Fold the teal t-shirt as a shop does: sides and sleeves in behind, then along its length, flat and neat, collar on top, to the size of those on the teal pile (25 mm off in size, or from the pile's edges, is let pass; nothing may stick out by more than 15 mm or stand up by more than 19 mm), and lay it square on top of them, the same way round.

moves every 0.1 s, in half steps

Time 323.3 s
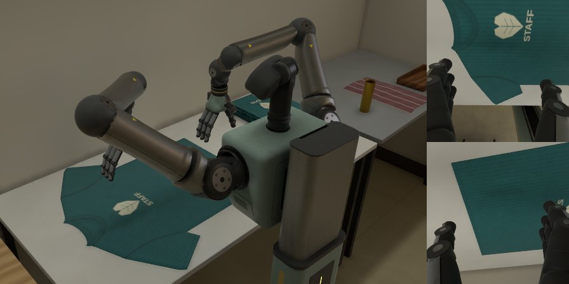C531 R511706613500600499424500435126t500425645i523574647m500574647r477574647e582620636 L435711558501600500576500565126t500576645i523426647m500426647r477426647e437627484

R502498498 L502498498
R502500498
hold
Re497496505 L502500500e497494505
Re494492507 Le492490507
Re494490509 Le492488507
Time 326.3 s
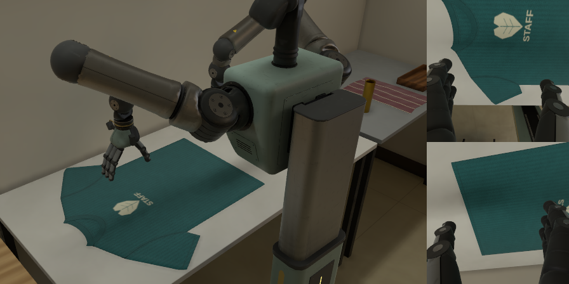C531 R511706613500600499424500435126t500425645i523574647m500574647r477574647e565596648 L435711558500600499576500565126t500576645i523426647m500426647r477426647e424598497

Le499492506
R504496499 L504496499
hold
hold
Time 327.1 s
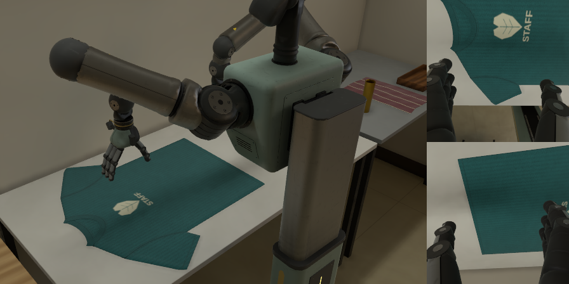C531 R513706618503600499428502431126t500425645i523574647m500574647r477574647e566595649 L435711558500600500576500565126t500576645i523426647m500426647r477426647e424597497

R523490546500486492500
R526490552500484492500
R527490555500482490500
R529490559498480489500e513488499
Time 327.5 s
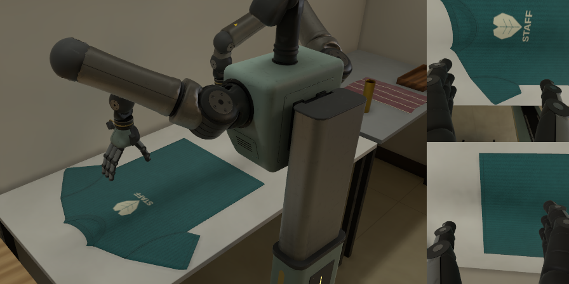C531 R518704630510599499438506422126t500425645i523574647m500574647r477574647e571594650 L435711558500600500576500565126t500576645i523426647m500426647r477426647e424597497

R528488563499480487500e509484496
R531488566500478488500e505488495
R533488568500478488500e503490495
R534488570500478488500e499490496
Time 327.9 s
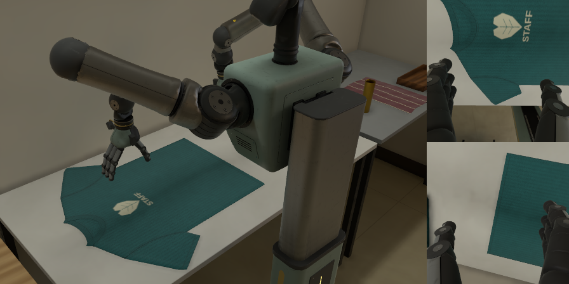C531 R525702645520598501452511413126t500425645i523574647m500574647r477574647e574590649 L435711558500600500576500565126t500576645i523426647m500426647r477426647e424597497

R534488572501476486500e493490494
R535488575499474485500e489492492
R537488579499474485500e488494491
R535486579499474485500e483494492
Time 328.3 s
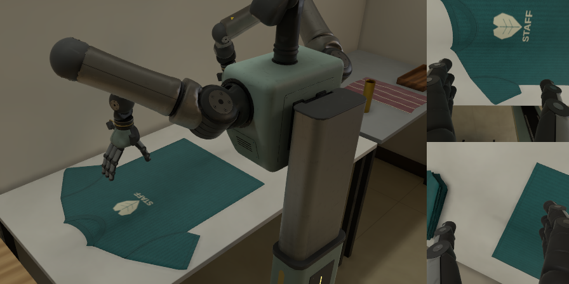C531 R532699662529596505471514405126t500425645i523574647m500574647r477574647e573588648 L435711558500600500576500565126t500576645i523426647m500426647r477426647e424597497

R537484579501474486500e479496492
R539486580501474486500
R539488580499474485500
R539486580499472484500
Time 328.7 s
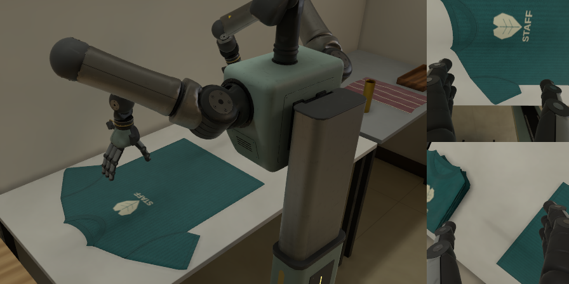C531 R540696680538592511492515401126t500425645i523574647m500574647r477574647e571588647 L435711558500600500576500565126t500576645i523426647m500426647r477426647e424597497

R539486580501472484500
R538488581501472486500
R539488580499474485500
R537486577499474485500
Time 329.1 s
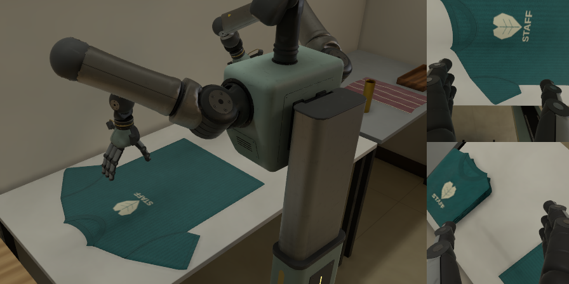C531 R548694699545587518514513402126t500425645i523574647m500574647r477574647e570594650 L436711558500600500576500565126t500576645i523426647m500426647r477426647e424597497

R535488575501474486500
R536488573501474486500
R536488573501474486500
R534488570501476486500
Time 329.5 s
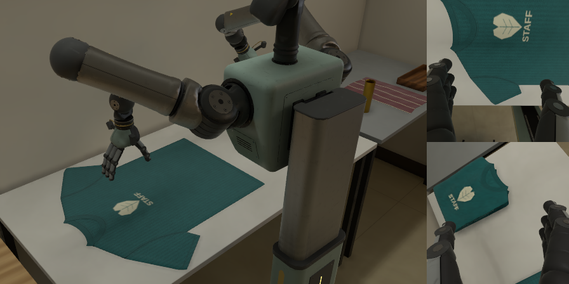C531 R555691716550582527534510407126t500425645i523574647m500574647r477574647e571600653 L435711558500600500576500565126t500576645i523426647m500426647r477426647e424597497

R533488568500478488500
R532488564500478488500
R530490561500478488500
R529490557500480488500
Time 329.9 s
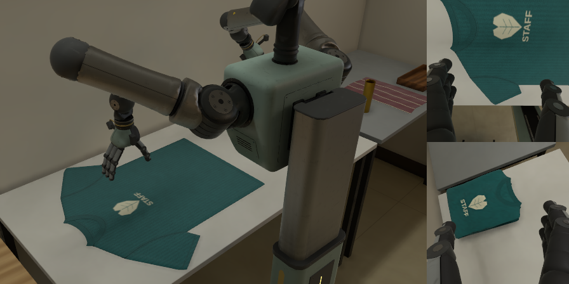C531 R562689731552578535550506413126t500425645i523574647m500574647r477574647e571605655 L436711558500600500576500565126t500576645i523426647m500426647r477426647e424597497

R527490555500480490500
R524490550500482492500
R523492546500484492500
R522492539502486492500
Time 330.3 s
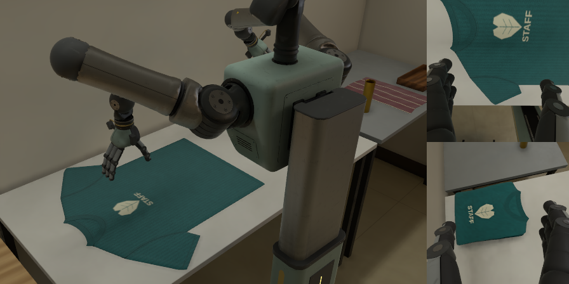C531 R566688741552575541560502420126t500425645i523574647m500574647r477574647e571610656 L436711558500600500576500565126t500576645i523426647m500426647r477426647e424597497

R518492532502488492500 L500498498
R510494519501492496500
hold
hold
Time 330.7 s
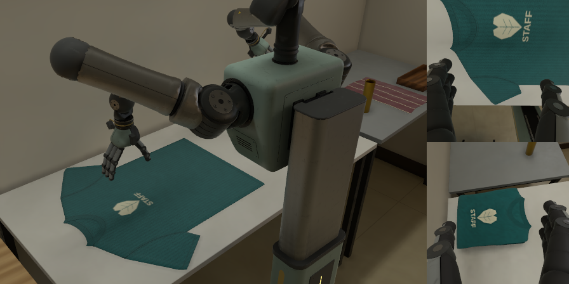C531 R568687746552573544565500424126t500425645i523574647m500574647r477574647e571612657 L435711558500600500576500565126t500576645i523426647m500426647r477426647e424597497

hold
R503498496
hold
R503498495
R504498493
hold
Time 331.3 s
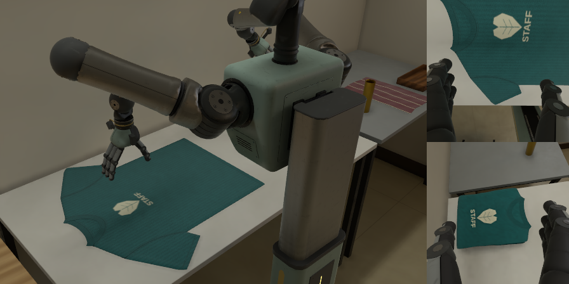C531 R569687746552573544565500424126t500425645i523574647m500574647r477574647e572611657 L435711558500600500576500565126t500576645i523426647m500426647r477426647e424597497

R503496496
hold
R501498496t500501500i500499500m500499500r500499500 Lt500498500i500502500m500502500r500502500
R497506483498500502500t500505500i500495500m500495500r500495500 L501502496500494500500t500495500i500505500m500505500r500505500
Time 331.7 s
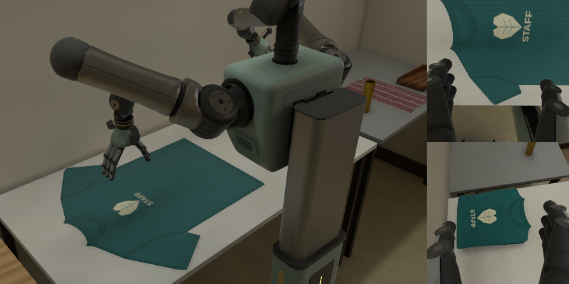C531 R569687746552573544565500424126t500425645i523574647m500574647r477574647e572611657 L435711558500600500576500565126t500575645i523426647m500426647r477426647e424597497

R494512470497500504500t500508500i500492500m500492500r500492500 L500508492500488500500t500492500i500508500m500508500r500508500e493518496
R494516462497500505500t500510500i500490500m500490500r500490500 L499510487500486500500t500490500i500510500m500510500r500510500e489526492
R492520458495500505500t500510500i500490500m500490500r500490500 L499510487500484498500t500490500i500511500m500511500r500511500e490526490
R489522455494500507500t500508500i500489500m500489500r500489500 L497512487500482500500t500491500i500511500m500511500r500511500e490530488
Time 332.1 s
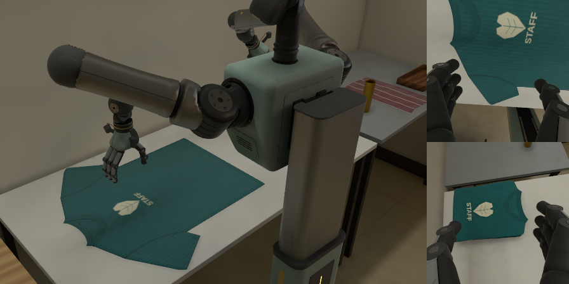C531 R567691739549576542565500424110t500435646i523563647m500563647r477563647e576608657 L435713556501600500569500572110t500565645i523438647m500438647r477438647e422601494

R489524453492498507500t500507499i500489499m500489499r500489499 L497514487500480500500t500493500i500511500m500511500r500511500e490536488
R488526449492498507500t500506499i500489499m500489499r500489499 L497516487500478500500t500494500i500511500m500511500r500511500e489538483
R487528446492500509500t500506500i500489500m500489500r500489500 L497516487500478500500t500494500i500511500m500511500r500511500e491538486
R486530442492500509500t500507500i500489500m500489500r500489500 L497518483500478500500t500493500i500511500m500511500r500511500e493540486
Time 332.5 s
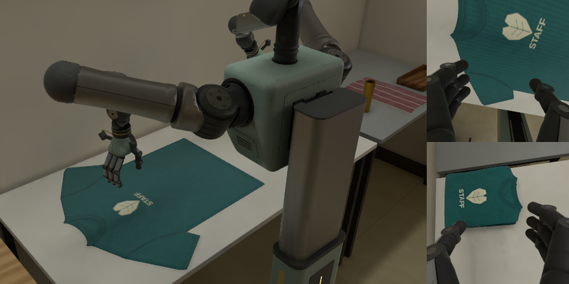C531 R564697728545581539565500424090t500442645i523550646m500550646r477550646e582607658 L434717554501600500557500582090t500558646i523450647m500450647r477450647e420610490

R486530440492500509500t500508499i500489500m500489500r500489500 L495518483500476500500t500492499i500511500m500511500r500511500e493536482
R484530438492498509500t500509500i500489500m500489500r500489500 L495518483502474500500t500491499i500511500m500511500r500511500e496534479
R484532438492498511500t500510500i500495500m500495500r500495500 L495518483502474502500t500490500i500505500m500505500r500505500e497534483
R485534436490500510500t500510500i500496500m500496500r500496500 L496520481500472500500t500490500i500504500m500504500r500504500
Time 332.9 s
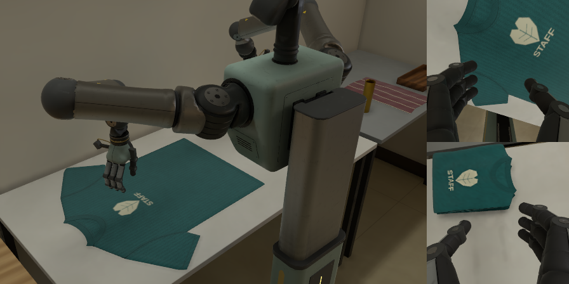C531 R560704714539586534566500425070t500450645i523538646m500538646r477538646e588607658 L433721550500600500540500592069t500549645i523462647m500462647r477462647e419618485

R483536433490500510500t500510500i500498500m500498500r500498500 L496520481500472500500t500490500
R481536433490498510500t500501500i500499500m500499500r500499500 L495522483500472500500t500501500
R483536433492498511500t500504500i500495500m500495500r500495500 L495522483500472500500t500493499i500506499m500506499r500506499
R482536431492500511500t500501500i500499500m500499500r500499500 L496522481500470500500t500498500i500501500m500501500r500501500
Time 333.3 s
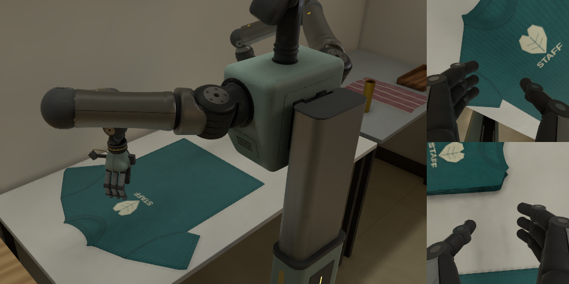C531 R555712700532590529567500426062t500457645i523537646m500537646r477537646e592609659 L431726546501600500519500598062t500544645i523464647m500464647r477464647e419621481

R482536431490500510500t500505500 L496520481500470500500t500495500e501528484
R482536431490498510500t500502500i500501500m500501500r500501500 L496520481500470500500t500497500i500499500m500499500r500499500
R484538431490498510500t500509499i500496500m500496500r500496500 L496522481500472500500t500497500i500499500m500499500r500499500
R483536433490498510500t500501500i500501500m500501500r500501500 L495522483500472500500
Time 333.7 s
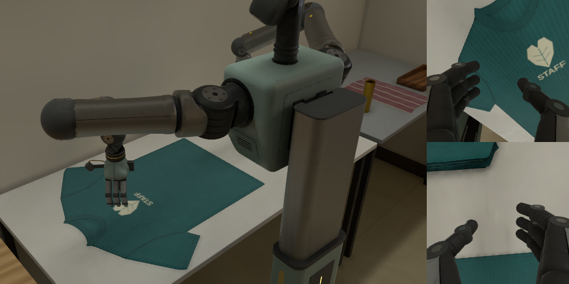C531 R551720684525594522567500426057t500460645i523535646m500535647r477535647e594613660 L430731542500600500496500600056t500539645i523465647m500465647r477465647e420626477

R484538431490500510500t500502500i500501500m500501500r500501500 L495522483500470500500
R481536435492500511500 L496520481500472500500
R483536433492498511500 L496520481500472500500
R485534436492498511500 L495520483500472500500e502518488
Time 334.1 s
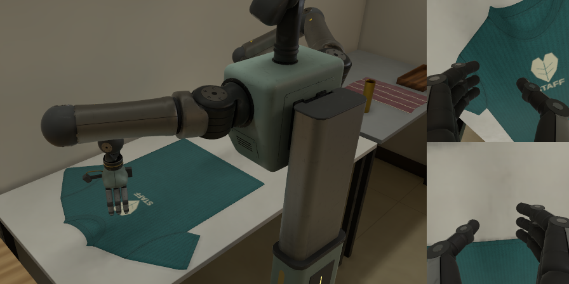C531 R547729670518597516568500427056t500462645i523536646m500536646r477536646e595618661 L429736538501600500474500597055t500538645i523465647m500465647r477465647e421629474

R482534437490500510500e493518503 L495518483500474500500
R484532439490500508500 L497518483500474500500
R486532440492498509500e499530504 L497518485500474500500
R486532442492498509500e507546504 L497520483500476500500
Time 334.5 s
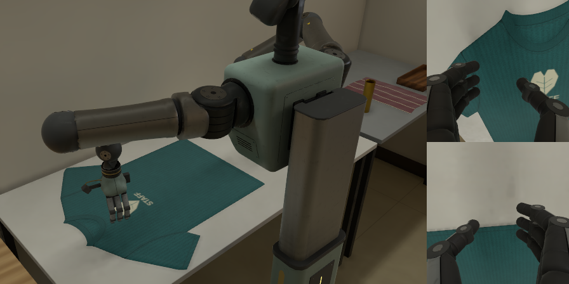C531 R542737656511599510569500427056t500462645i523536646m500536646r477536646e594623662 L428741534501600500455501589055t500538645i523465647m500465647r477465647e421631471

R487528446492498509500e504540503 L497516485500478500500
R488526449494500509500e498528502 L497514485500478500500
R489526453494500509500e491520502 L497514487500480500500
R491526455492498507500e492520500 L499514487500480500500
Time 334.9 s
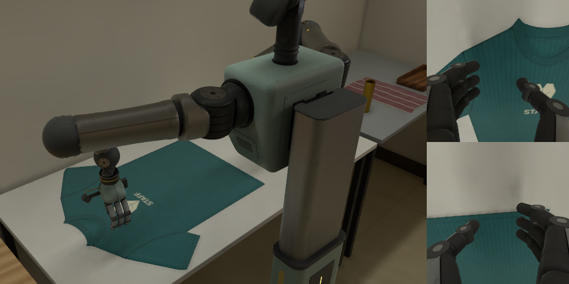C531 R539743644505600505569500428056t500462645i523536646m500536646r477536646e594630662 L427745531501600499441501581055t500538645i523465647m500465647r477465647e422633469

R488520461494498507500 L498510489500482500500
R491520463495500505500 L500512490500484500500
R492516468495500505500 L500508492500486500500
R496510479 L501504494
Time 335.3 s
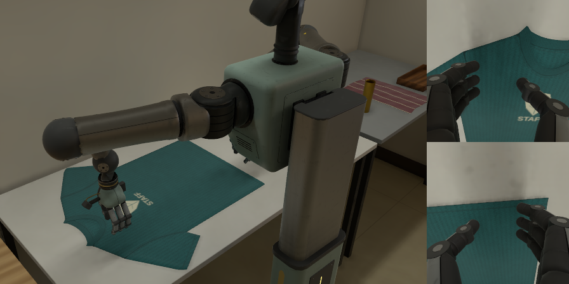C531 R537747636501600501569500428056t500462645i523536646m500536646r477536646e592634662 L426748529501600499431501573055t500538645i523465647m500465647r477465647e423634468

hold
hold
hold
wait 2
R504500503 L502496498
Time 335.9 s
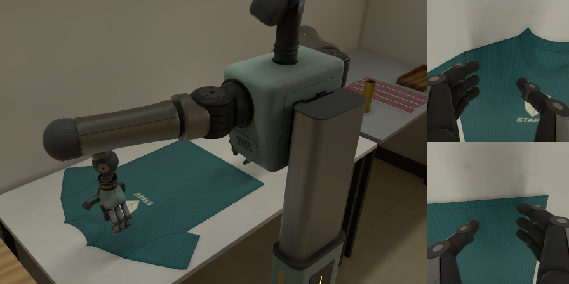C531 R536748635500600500570500428056t500462645i523536646m500536646r477536646e592634662 L426748528501600499431501572055t500538645i523465647m500465647r477465647e423634468

hold
R502498500
hold
L502498500
R502500498
R502506498 L502504498
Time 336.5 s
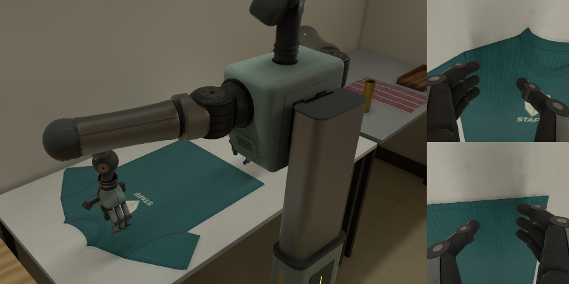C531 R536748636501600500570500428056t500462645i523536646m500536646r477536646e592634662 L426748529501600500431501572055t500538645i523465647m500465647r477465647e423634468

R503512496 L503510496
R501516494 L503516496
R501518494 L503518496
R501520494 L503520495
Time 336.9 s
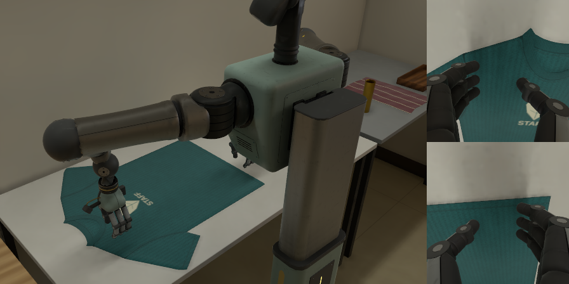C531 R536751635501600500570500428056t500462645i523536646m500536646r477536646e591636662 L426751528501600499431501572055t500538645i523465647m500465647r477465647e422635469

R501524494 L501522494
R502526492 L501524494e500516500
R500524492 L503524496e500518502
R500524492 L503524495
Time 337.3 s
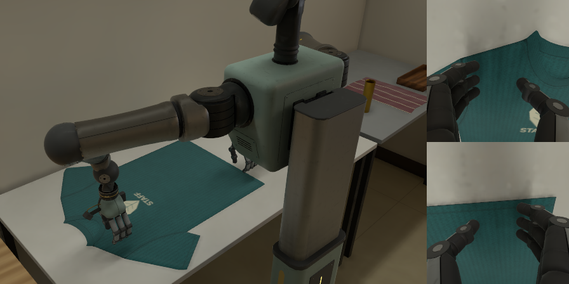C531 R536757633501600500570500428056t500462645i523536646m500536646r477536646e588640661 L426757527501600499431501572055t500538645i523465647m500465647r477465647e422638469

R501524494 L501522496
R501522494 L503522496
R501520494 L503520495
R501518494 L501516496
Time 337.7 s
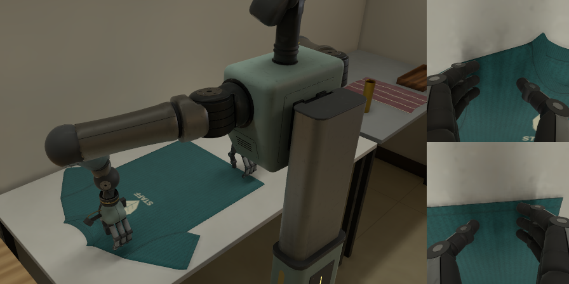C531 R536762632501600500570500428056t500462645i523536646m500536646r477536646e587644661 L426762526501600499431501572055t500538645i523465647m500465647r477465647e422640471

R503516496 L503514496
R502508498 L502508498
hold
hold
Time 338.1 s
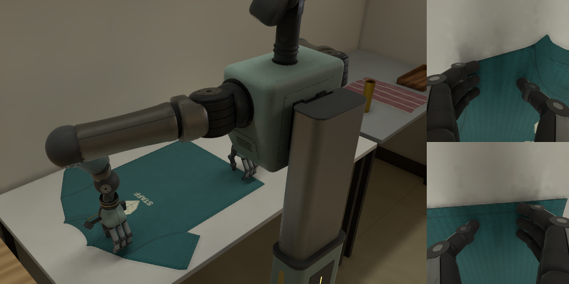C531 R536764631501600500570500428056t500462645i523536646m500536646r477536646e586645660 L426764525501600499431501572055t500538645i523465647m500465647r477465647e422641472

hold
R502502500 L502500498
R502504500 L502502498
R502504498 L502504498
R502504498e492500498 L502504500
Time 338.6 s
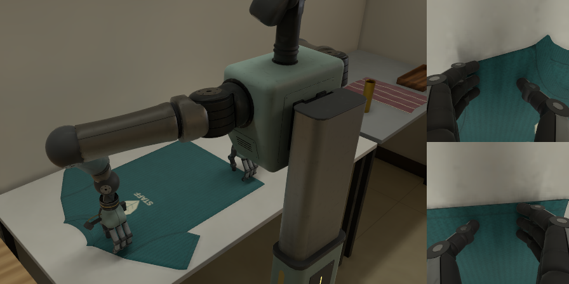C531 R536765632500600500570500428056t500462645i523536646m500536646r477536646e586646660 L426765525501600499431501572055t500538645i523465647m500465647r477465647e422641472

Re494494501
hold
hold
hold
R502502500 L502500498
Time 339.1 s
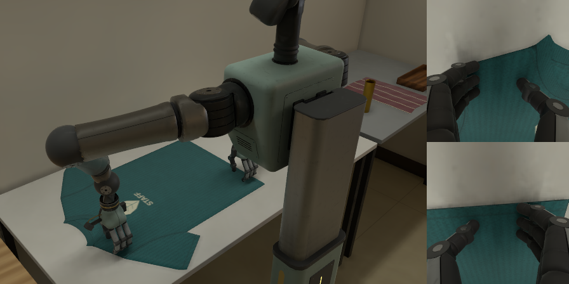C531 R536766631500600500570500428056t500462645i523536646m500536646r477536646e585645660 L426765525501600499431501572055t500538645i523465647m500465647r477465647e422641472

R502504500 L502502498
R502504498498500500500 L502504500
R502506500 L502502500498500498500
L502500500
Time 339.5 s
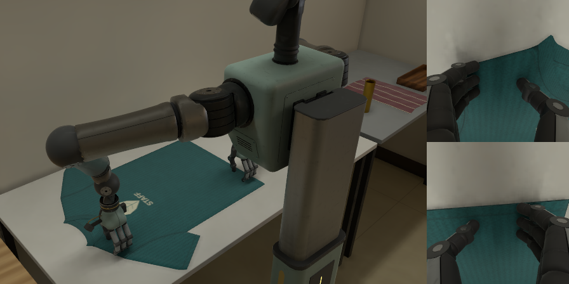C531 R536766632501600499570499428056t500463645i523536646m500536646r477536646e585645660 L426766525501600499431502572055t500538645i523465647m500465647r477465647e422641473

hold
hold
L502500500
Rr500500501 L502502500
Ri500500501
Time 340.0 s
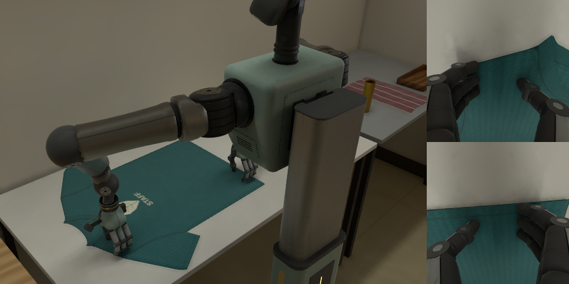C531 R536766632501600499570499428056t500463645i523536647m500536646r477536647e585645660 L426767525502600499431502572055t500538645i523464647m500464647r477464647e421642474

hold
Rt500501500 Lt500499500i500501500m500501500r500501500
Rt500505500i500497500m500497500r500497500 Lt500495500i500503500m500503500r500503500
Rt500510498i500495499m500495499r500495499 Lt500491498i500505499m500505499r500505499
Rt500512498i500494499m500494499r500493499 Lt500489498i500506499m500506499r500506499
Rt500516497i500491499m500491499r500491499 Lt500485497i500508499m500508499r500508499
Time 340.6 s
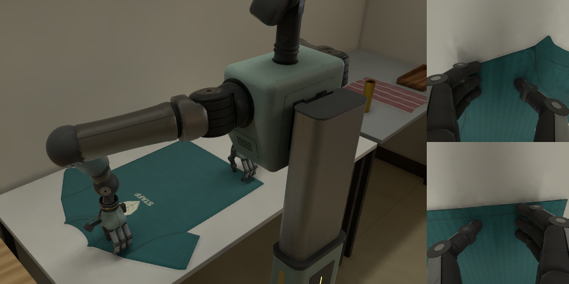C531 R535766632501600499570499428046t500469644i523533646m500533646r477533646e585645660 L426767525502600499431502572046t500532644i523468646m500468646r477468646e421642474

Rr500492499 Lt500490498
Ri500493500m500493500r500493500 Lt500492499i500506500m500506500r500506500
Rt500504500i500495500r500495500 Lt500497500
Rt500501500 Lt500499501r500503500
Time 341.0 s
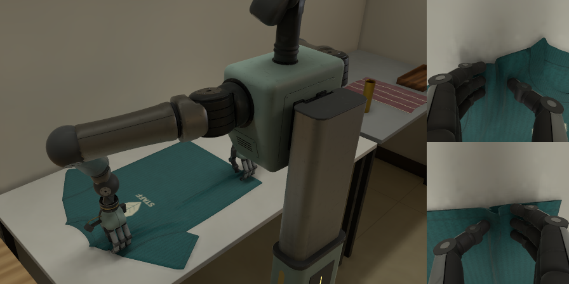C531 R536766631501600499570498428028t500480642i523526645m500525645r477525646e585645660 L426767525502600499431502572030t500522643i523475646m500475646r477474646e421642474

Rt500496502i500500501m500500501r500500501 Lt500501501
Rt500492502i500503501m500503501r500503501 Lt500502501
Rt500491502m500504501 Lt500502501m500501501r500501501
Rt500491502i500504501m500504501r500504501 Lt500502501i500500501m500500501
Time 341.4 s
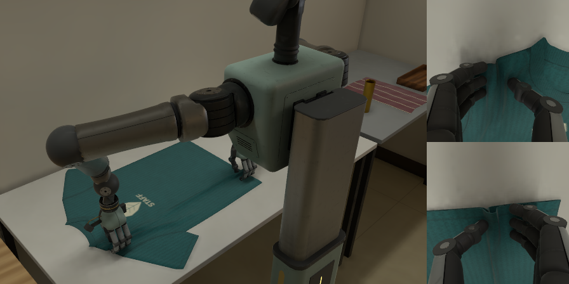C531 R535766632501600499570499428032t500475644i523525646m500525646r477525646e585645660 L426767525502600499431502572030t500524644i523476646m500476646r477475646e421642474

Rt500492502m500504501 Lt500502501
Rt500496502i500501501m500501501r500501501
Rt500501500 Lt500502501i500499500m500499500r500499500
Rt500506499i500498500m500497500r500497500 Lt500502500i500498500
Rt500510498i500496499m500496499r500496499 Lt500502500m500498500r500498500
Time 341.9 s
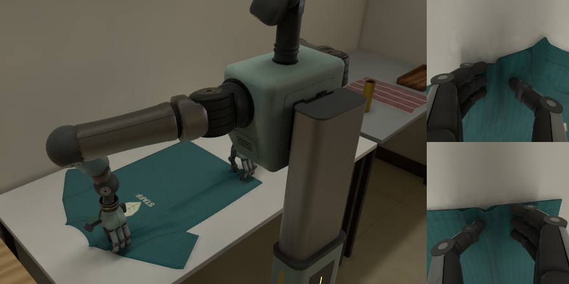C531 R535766632501600499570499428037t500472645i523526646m500527647r477526647e585645660 L426767525502600499431502572032t500526645i523476646m500476646r477475647e421642474

Rt500514496i500493498m500493498r500493498 Lt500500501i500501500m500501500r500501500
Rt500514496i500492498m500492498r500492498 Li500501500m500500501
Rt500509497i500494499m500494499r500494499 Lt500496500i500502500m500502500r500502500
R502502498t500503500i500497500m500497500r500497500 Lt500493498i500504499m500504499r500504499
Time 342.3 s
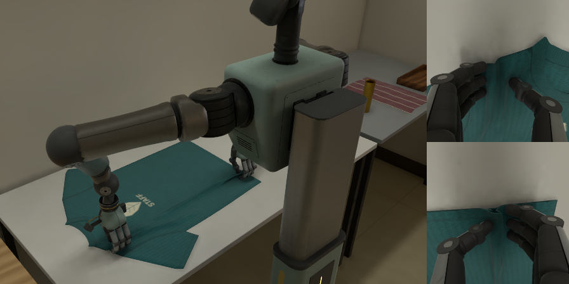C531 R536766632501600499570499428016t500485641i523519644m500519645r477519645e585646660 L426767525502600499431502572032t500526645i523476646m500476647r477476647e422642473

Rt500498502i500499501m500499501r500499501 Lt500491497i500505499m500505499r500505499
Rt500496502 Lt500491497i500505499m500505499r500506499
Rt500498501 Lt500491497i500505499m500505499r500506499
Rt500499501r500499501 Lt500490497i500506499m500506499r500506499
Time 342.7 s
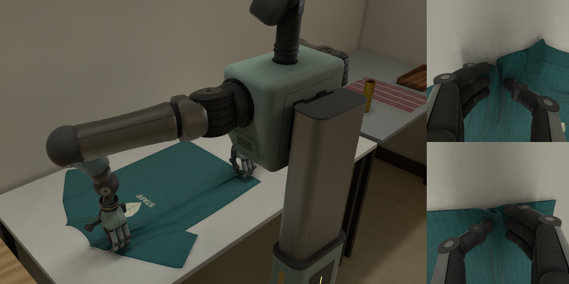C531 R536766631501600499570499428016t500484642i523518645m500518645r477518645e585645660 L426767525502600499431502572020t500518643i523480645m500480646r477480646e421642474

Rt500501500i500499500m500499500 Lt500490497i500506499m500506499r500507499
Rt500506499i500497500m500497500r500496500 Lt500491497i500506499m500506499r500506499
Rt500511496i500494499m500494499r500493499 Lt500491498i500506499m500506499r500506499
Rt500515494i500491498m500491498r500491498 Lm500506499r500505499
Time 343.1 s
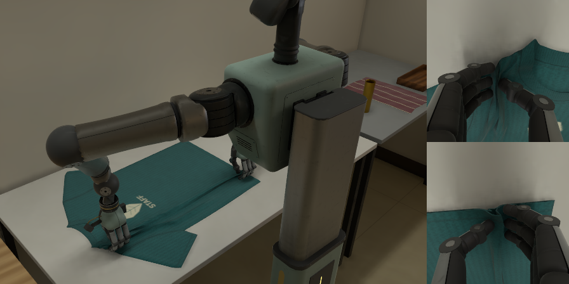C531 R536766631501600499570499428011t500487642i523516645m500516645r477515645e585645660 L426767525502600499431502572004t500508640i523487644m500486645r477487645e421642474

Rt500515493i500491497m500491497r500491497 Lt500494498i500505499m500506499r500505499
Rt500511496i500492498m500492498r500493498
Rm500492498r500494499 Lt500493498i500505499m500507498r500505499
Rt500508497i500496500 Li500505499
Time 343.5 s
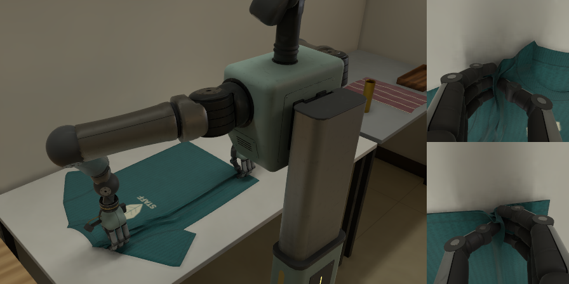C531 R535766632501600499570499428000t500495639i523508643m500513645r477508643e585646660 L426767525502600499431502572002t500507640i523489644m500487645r477489645e422642474

Rt500510496i500496500m500490498r500496499 Lt500490496i500506499m500509498r500507498
Rt500511495m500489497r500495499 Lt500487493i500508497m500511496r500509497
Rt500512494i500496499m500488496r500495498 Lt500486493i500509497
Rt500513494i500496499m500487496r500495498 Lm500512496r500509497
